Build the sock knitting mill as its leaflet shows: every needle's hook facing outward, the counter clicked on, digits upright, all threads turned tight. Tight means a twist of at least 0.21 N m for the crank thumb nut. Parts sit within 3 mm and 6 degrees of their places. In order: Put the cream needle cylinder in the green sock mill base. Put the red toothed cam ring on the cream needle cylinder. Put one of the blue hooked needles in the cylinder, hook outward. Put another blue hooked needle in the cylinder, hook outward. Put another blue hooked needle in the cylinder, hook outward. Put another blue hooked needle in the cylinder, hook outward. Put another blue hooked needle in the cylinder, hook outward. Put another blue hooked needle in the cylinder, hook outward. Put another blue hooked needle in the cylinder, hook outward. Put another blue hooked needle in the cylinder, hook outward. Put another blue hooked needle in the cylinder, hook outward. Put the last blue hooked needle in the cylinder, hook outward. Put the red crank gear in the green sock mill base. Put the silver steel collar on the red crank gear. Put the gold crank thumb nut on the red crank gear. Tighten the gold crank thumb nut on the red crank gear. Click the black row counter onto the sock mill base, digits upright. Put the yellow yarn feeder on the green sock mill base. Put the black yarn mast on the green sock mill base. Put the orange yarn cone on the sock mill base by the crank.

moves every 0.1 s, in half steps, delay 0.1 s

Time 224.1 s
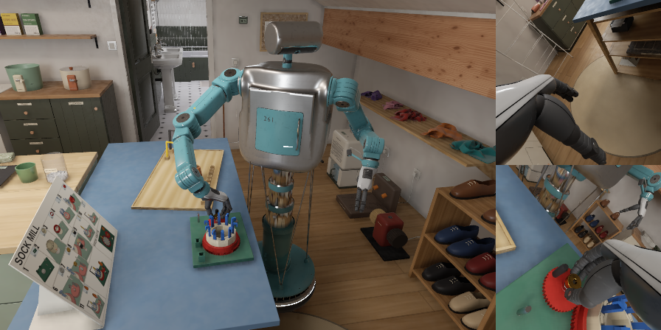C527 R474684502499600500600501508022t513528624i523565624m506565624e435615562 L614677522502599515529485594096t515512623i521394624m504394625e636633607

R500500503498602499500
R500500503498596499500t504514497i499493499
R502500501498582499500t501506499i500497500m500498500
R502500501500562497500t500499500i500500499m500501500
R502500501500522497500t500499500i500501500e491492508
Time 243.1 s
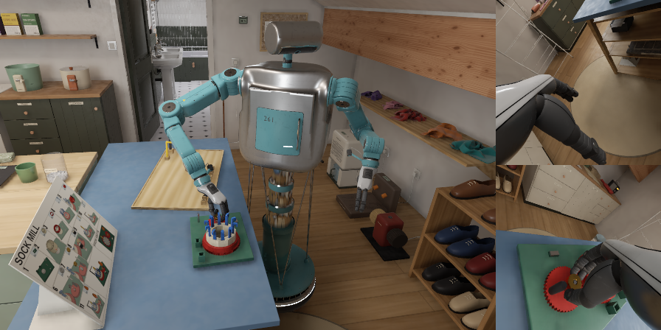C527 R474685502499600500582501443026t514526624i524566624m507567625e425609572 L615677522502599515529485594096t515512623i521394624m504394625e636633607

R500500500501414498500
R502500501501404498500
R501498498500396500500
R501500498499394502500i500499500
R501498498500400503500t501504500i500499501m500497500
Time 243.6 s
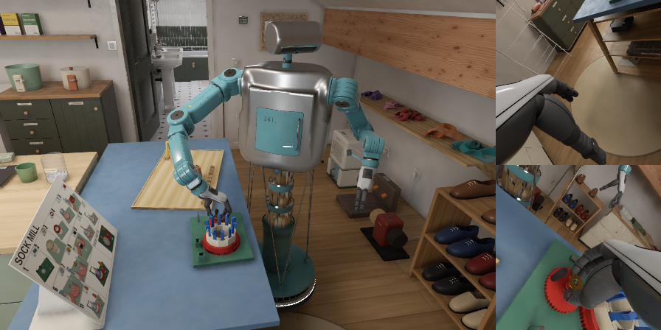C527 R474685503500600499597500525027t514525624i524567624m507567625e441613556 L615677522502599515529485594096t515512623i521394624m504394625e636633607

R500498500500418503500t501502500i500498501m500496500
R498498499500450503500t500501500i500497501
R500500500500498503500t500505499i499500500m500501500e503492492
R498502499500540503500t501512497i499498499m499498499
R498502499500576500500t501516496i499496498m499496498
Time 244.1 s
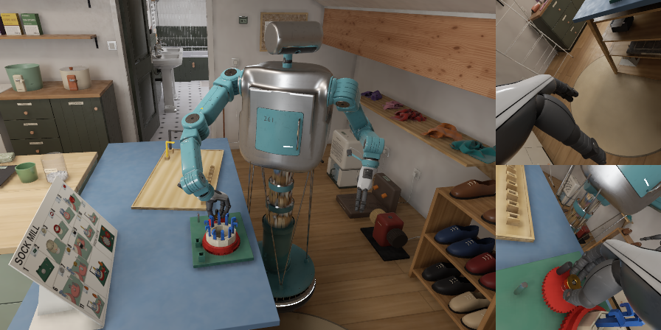C527 R475685502500600499579500561024t515526624i524565625m507565625e448611550 L615677522502599515529485594096t515512623i521394624m504394625e636633607

R499500502500598500500t502514497
R500500503500606500500t503514496i499494498m500495498e412504584
R500500503498606499500t503516496i499493498m500494498
R500500503498600499500
R500500503498592499500t503513496i499494498m500495498
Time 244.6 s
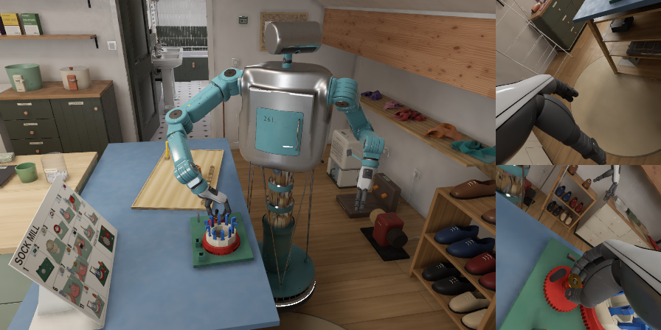C527 R474685502499600500595501469021t513528624i524565625m506565624e428612569 L615677522502599515529485594096t515512623i521394624m504394625e636633607

R502500501500578497500t502505499i500498499m500498499
R502498501500560497500t500499500i500501500m500500499e479482524
R502500501498520499500t500499500m500501500
R502500501498476499500t501498500i500502500m500501500
R500500500500442500500t501499500
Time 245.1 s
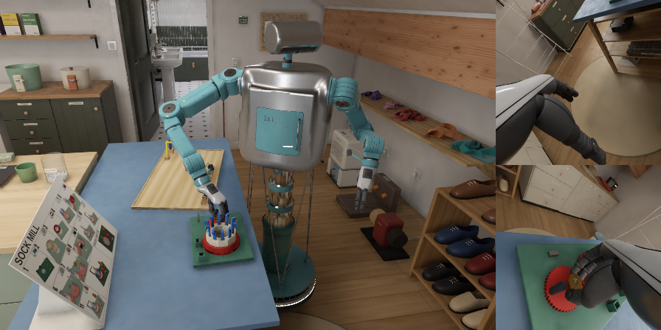C527 R474685503500600500580500440025t513526624i524567625m506566625e424610574 L615677522502599515529485594096t515512623i521394624m504394625e636633607

R500500500500422500500
R501500498500410500500i500499500
R501500498500400500500
R501500498500394500500e574496418
R501500498499394502500
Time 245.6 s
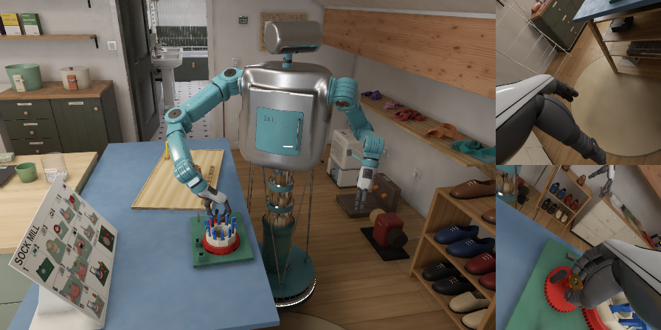C527 R474685503500600500600500510026t514525624i524567625m506567625e437612559 L615677522502599515529485594096t515512623i521394624m504394625e636633607

R501498498500404503500t501500501i500497501m500497501
R500498500500424503500t501500500
R498498499500460503500t501502500i500501500m500501500
R498500499500506503500t501508498i499500499m500500499
R497502500500548503500t501514497i499497499m500497498
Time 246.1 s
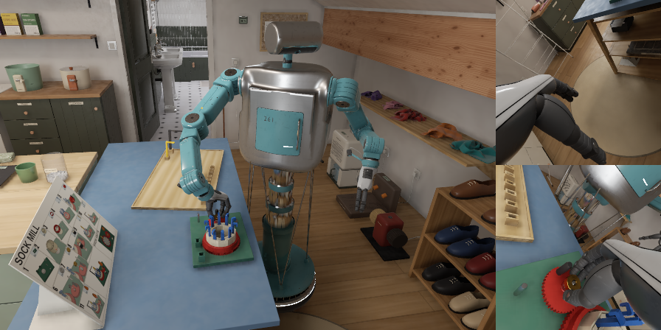C527 R475685502501600500575500566026t515524625i524565625m506565625e450611548 L615677522502599515529485594096t515512623i521394624m504394625e636633607

R497502500499582502500t501511497i500497499m500497499e420504557
R499502502499600502500t502511497i500497499m500497499
R500500503500606500500t502511497i499495498
R502500501498604499500t503513497i499494499m500495499e428496579
R502500501498598499500t504515496i499494498m500494498
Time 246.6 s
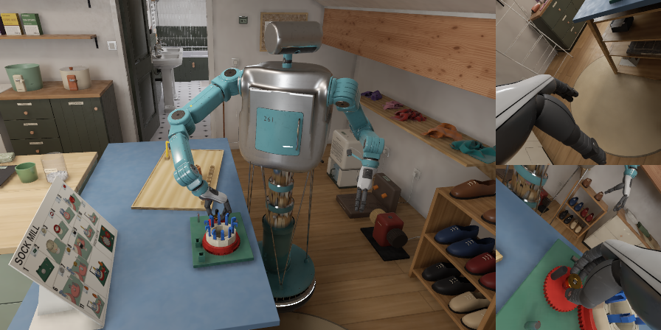C527 R474685502498600500599502483022t514528624i524565625m506564624e430612566 L615677522502599515529485594096t515512623i521394624m504394625e636633607

R499500502498590499500t503512497i499495499m500496498
R502500501500576497500t501504499i500498499m500499499
R502500501498556499500t500499500i500501500m500501500e480482520
R502500501498512499500t500498500i500501500m500501500
R502500501498468499500m500501500
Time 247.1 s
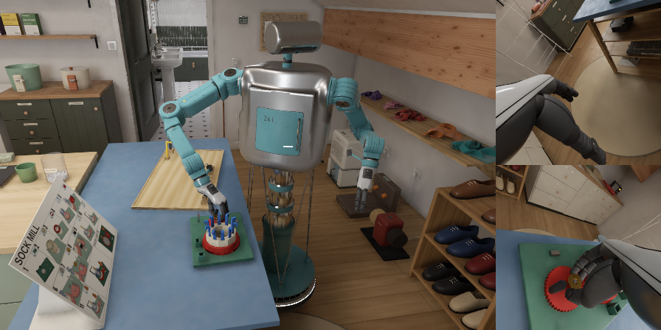C527 R474685503499600500576501435024t513527624i524566625m506566624e423608574 L615677522502599515529485594096t515512623i521394624m504394625e636633607

R501500498500438500500e523520477
R500500500500422500500
R502500501500410500500
R501500498500402500500
R501500498500396500500
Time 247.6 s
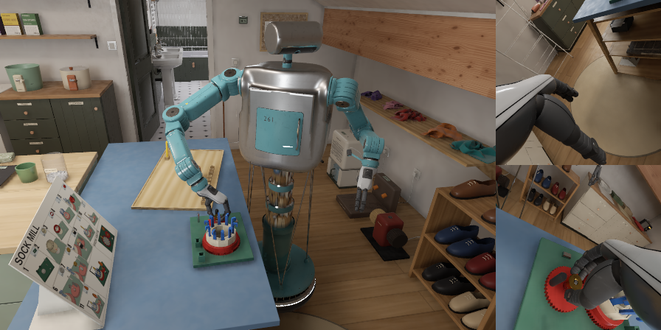C527 R474685503500600500600500492026t514526624i524567625m506567624e433613563 L615677522502599515529485594096t515512623i521394624m504394625e636633607

R501498498500394500500
R501498498500404503500t501500501i500497501m500497501
R498500499500424503500t501506499i500499500m500499500
R498500499500452503500t502514497i499496499m500496499
R498500499500478503500t502519495i499494498m500495498
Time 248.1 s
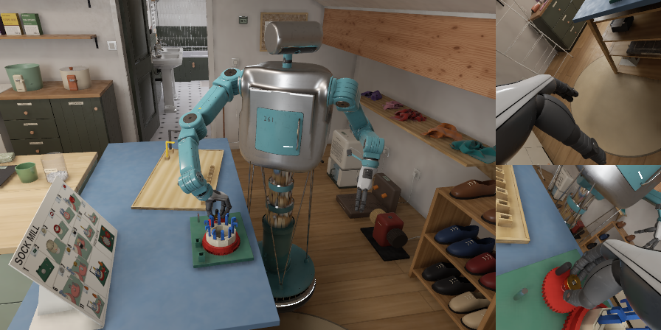C527 R475685503501600500574499567025t515525624i524565625m506565625e453612547 L615677522502599515529485594096t515512623i521394624m504394625e636633607

R500500500m500495498
Rt501518495i499492498m500494498
hold
R500500500499512502500
R500500500499534502500e462498519
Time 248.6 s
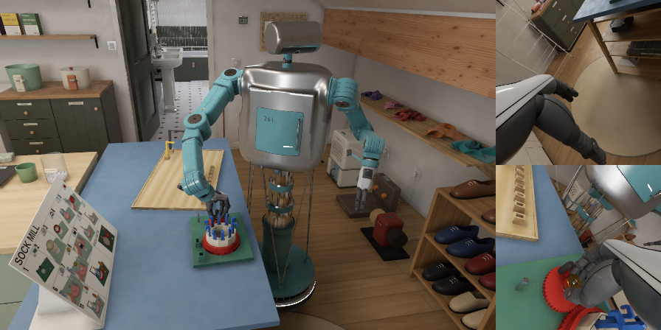C527 R475685502501600500571499571022t515527624i523564625m506563624e453612547 L615677522502599515529485594096t515512623i521394624m504394625e636633607

R500502500499560502500i499493498
R500502500499586502500
R499500502500602500500
R499500502500606500500e418502583
R500500500500602500500
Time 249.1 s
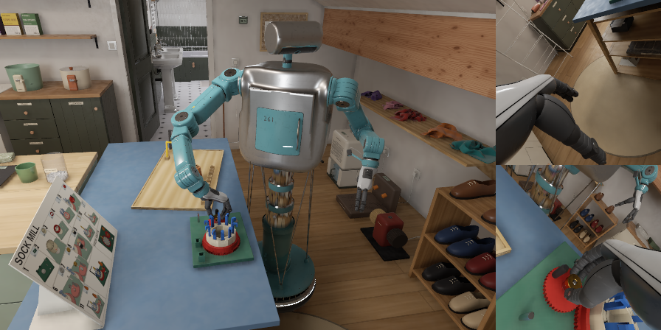C527 R474685502499600500600501509022t514527624i524564625m506564624e433613563 L614677522502599515529485594096t515512623i521394624m504394625e636633607

R499502502498596499500
R499502502498588499500t502513497i499495499m500495498
R499500502498574499500t501504500i500499500m500499500e470480532
R500500500498550499500t500499500i500501500m500501500
R500502500500506500500t500498500i500501500m500501500
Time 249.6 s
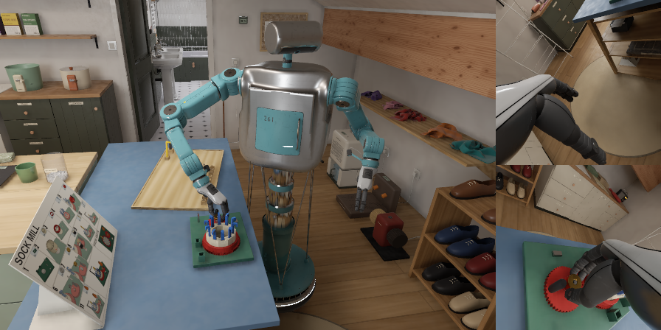C527 R474685502500600500575500433024t513526625i524565625m507565625e423609575 L615677522502599515529485594096t515512623i521394624m504394625e636633607

R500502500499464502500i500502500m500501500
R498502499499434502500t501499500m500501500
R500500500500416500500
R502500501500406500500
R500500500500398500500
